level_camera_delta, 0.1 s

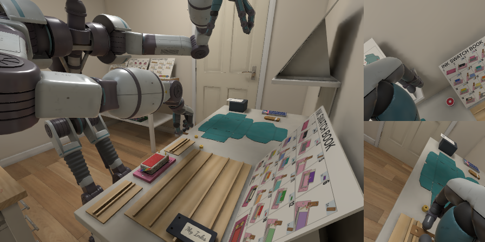R 2 346 746, 0 100 1, 61 -1 79, 2, tips 24 39 134, 27 69 135, 9 54 83. L 168 -83 718, 0 100 0, -84 0 54, 119, tips 22 14 152, 30 -130 154, 6 -130 154. Base. Camera 412, -1 36 93, 100 2 0

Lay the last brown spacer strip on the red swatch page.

R480496452500499500498t501508497i501494497m500500497 L499499499500500500500 B500500500
